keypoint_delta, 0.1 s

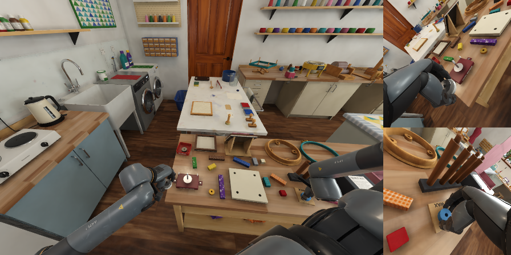R 572 662 282, 0 100 0, 88 0 47, 31, tips 17 22 123, 26 69 125, 6 70 125, -13 40 65. L -113 567 294, 0 100 -1, -49 0 -87, 38, tips 17 -18 124, 26 -73 125, 6 -72 125, -13 -42 57. Base. Camera 690, 0 63 78, 100 0 0

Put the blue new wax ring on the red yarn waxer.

R500500499514500508486500493t501512497i499493498m500493498r500500497 L500500500507499513492499487t501486498i499508499m500506498r500501500
